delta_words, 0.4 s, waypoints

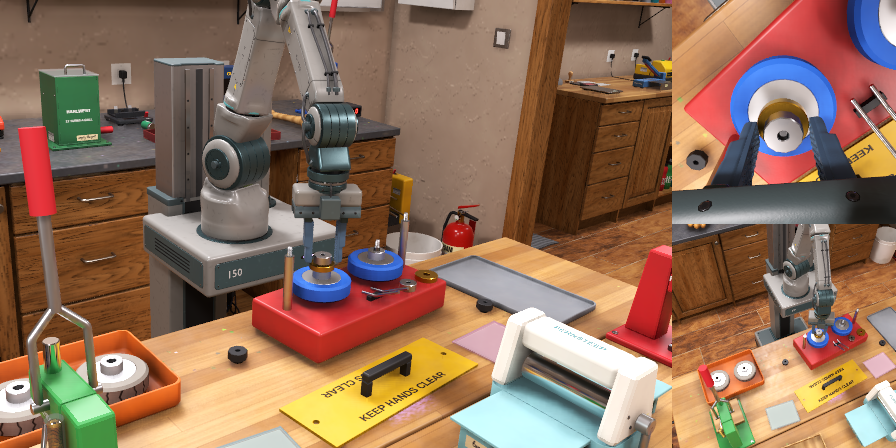R 8 458 1140, 0 100 0, 98 0 18, 41. Base. Camera 599, 2 33 94, 100 -7 0

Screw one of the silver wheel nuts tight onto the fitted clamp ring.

R right 0 ccw 1 close 40 B500500500
